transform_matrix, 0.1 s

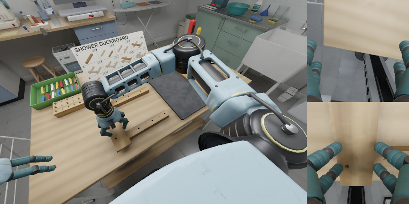R 387 -11 85, 1 0 -100, 0 -100 0, 44, tips 19 -29 131, 19 31 131, -19 32 131, -19 -32 131. L 329 272 153, 0 0 -100, 20 -98 0, 112, tips 19 66 131, 19 -66 131, -19 -66 131, -19 66 131. Base. Head -32 53. Camera 116 -39 553, 51 -33 -80, -54 -84 0
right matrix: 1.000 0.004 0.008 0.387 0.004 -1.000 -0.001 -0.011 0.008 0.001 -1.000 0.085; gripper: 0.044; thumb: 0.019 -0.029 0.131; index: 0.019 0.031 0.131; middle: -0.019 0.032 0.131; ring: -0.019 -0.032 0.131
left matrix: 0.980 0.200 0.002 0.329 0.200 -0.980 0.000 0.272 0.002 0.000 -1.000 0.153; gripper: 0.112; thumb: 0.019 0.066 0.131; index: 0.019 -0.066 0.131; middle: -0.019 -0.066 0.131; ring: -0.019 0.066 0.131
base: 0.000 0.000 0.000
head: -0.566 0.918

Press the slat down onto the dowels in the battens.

right matrix: 1.000 0.004 0.002 0.365 0.004 -1.000 -0.002 -0.012 0.002 0.002 -1.000 0.084; gripper: 0.035; thumb: 0.019 -0.024 0.131; index: 0.019 0.026 0.131; middle: -0.019 0.027 0.131; ring: -0.019 -0.027 0.131
left matrix: 0.980 0.200 0.002 0.330 0.200 -0.980 0.000 0.272 0.002 0.000 -1.000 0.153
base: 0.000 0.000 -0.001
